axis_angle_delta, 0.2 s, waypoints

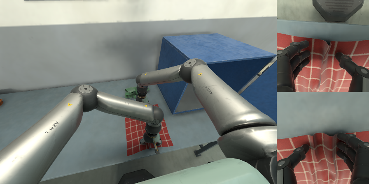R 602 -145 18, 1 -1 -100, -4 -100 1, 62, tips 0 -40 145, 23 40 146, 0 40 146, -23 39 146. L 327 -136 17, 0 -2 -100, 3 100 -2, 56, tips 0 37 144, 23 -38 146, 0 -36 146, -23 -39 146. Base. Head -12 45. Camera 134 -18 694, 69 -15 -71, -21 -98 0

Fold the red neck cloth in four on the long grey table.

right position: -0.1 -0.1 -0.4; rotation: 0.06 0.97 -0.24 0.2; gripper: 3.4; thumb: 0.0 2.0 -0.3; index: 0.0 -1.4 -0.1; middle: 0.0 -1.4 -0.1; ring: 0.0 -1.4 -0.1
left position: 0.0 -0.1 -0.3; rotation: -0.88 0.45 -0.16 0.3; gripper: 3.5; thumb: 0.0 -1.3 -0.2; index: 0.0 1.0 -0.1; middle: 0.0 1.0 -0.1; ring: 0.0 1.0 -0.1
base: 0.0 0.0 0.0
